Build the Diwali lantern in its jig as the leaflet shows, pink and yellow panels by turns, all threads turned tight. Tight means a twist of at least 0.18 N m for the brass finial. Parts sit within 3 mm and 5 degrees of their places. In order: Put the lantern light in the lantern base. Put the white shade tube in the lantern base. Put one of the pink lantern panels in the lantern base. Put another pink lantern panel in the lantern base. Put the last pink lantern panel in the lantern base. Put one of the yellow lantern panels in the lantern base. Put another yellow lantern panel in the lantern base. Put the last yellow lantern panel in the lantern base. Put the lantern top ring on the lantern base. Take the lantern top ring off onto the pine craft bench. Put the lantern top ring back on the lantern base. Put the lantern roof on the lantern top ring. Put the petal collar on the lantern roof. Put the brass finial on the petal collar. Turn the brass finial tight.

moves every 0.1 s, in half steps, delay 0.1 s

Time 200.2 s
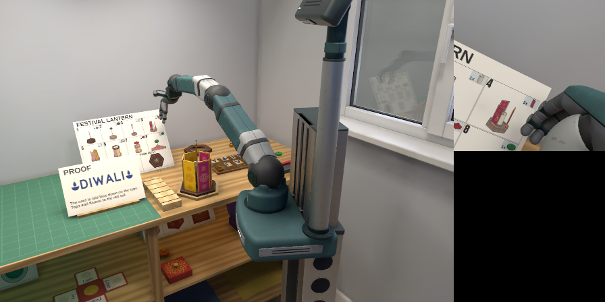C522 R423621667478597498472496596037t515521624i521573626m504573625e492574565

R593500575499520503500
R591518571499520503500
R587536562497520504500
R565566546499514503500
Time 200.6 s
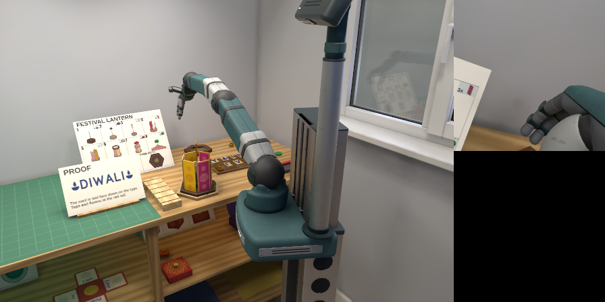C522 R443623683475597500489497599037t515521624i521573626m504573625e500582574

R544592530501508502500
R520608513500504500500
R509612505
R503612501
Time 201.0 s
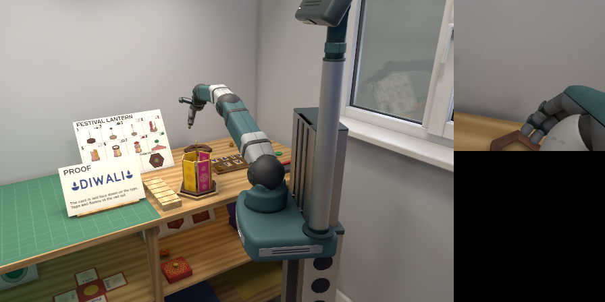C522 R451639688474597501494497600037t515521624i521573626m504573625e502585576

R502604499
R502584499
R500560500
R500532500
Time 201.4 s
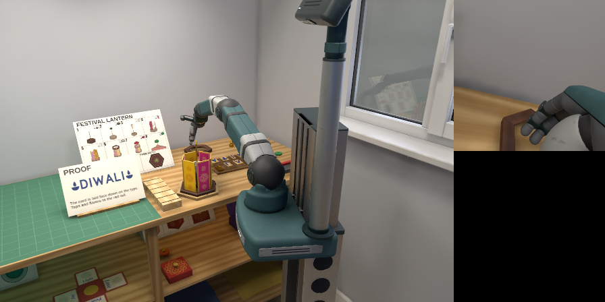C522 R451660688474597501495497600037t515521624i521573626m504573625e501590578

hold
hold
hold
hold
